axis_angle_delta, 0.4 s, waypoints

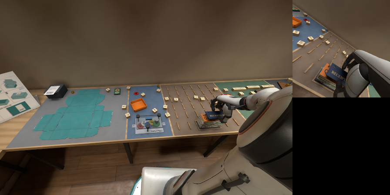R 458 -268 874, -2 3 -100, 100 9 -2, 30, tips 23 32 157, 23 101 157, 9 64 89, -14 61 79, -31 59 72. Base. Camera 23 158 1433, 72 3 -69, 3 -100 0

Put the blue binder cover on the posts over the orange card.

position: -0.2 1.0 0.0; gripper: 1.4; thumb: 0.0 0.9 -0.3; index: 0.1 -0.7 -0.2; middle: 0.0 0.0 0.1; ring: 0.0 0.0 -0.1; little: 0.1 0.0 0.0
base: 0.0 0.0 0.0
